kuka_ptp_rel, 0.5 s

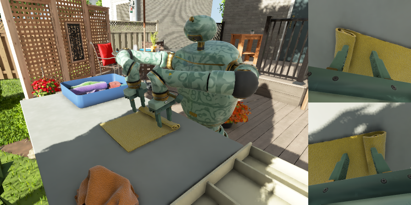R joints 118 24 -97 96 -108 109 120, 512 -82 849, -18 -1 -98, -98 -9 18, 49. L joints 118 30 -97 100 143 -110 16, 507 112 850, -19 0 -98, 98 3 -19, 48. Torso joints 151. Base. Camera 975 620 1232, -58 -72 -39, -78 62 1

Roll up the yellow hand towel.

R: PTP_REL {A1 2.90, A2 4.47, A3 2.21, A4 20.69, A5 -11.31, A6 -4.71, A7 19.40}
R: GRIP(51.9)
L: PTP_REL {A1 4.07, A2 4.80, A3 0.60, A4 20.70, A5 -15.92, A6 6.31, A7 13.37}
L: GRIP(52.4)
